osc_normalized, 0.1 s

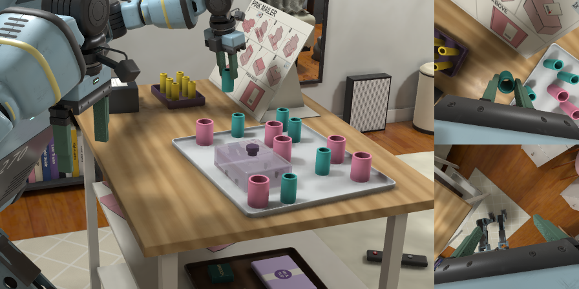R 360 -239 288, 0 0 -100, 0 -100 0, 110. L 338 672 142, 9 15 -98, 86 -51 0, 32. Base. Camera 806 -1110 698, -25 89 -38, 96 28 2

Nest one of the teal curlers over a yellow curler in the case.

[0.000, 0.000, 0.000, 0.000, 0.000, 0.000, -1.00, -0.104, 0.098, 0.000, 0.001, 0.003, 0.056, 0.45, 0.000, 0.000, 0.000]
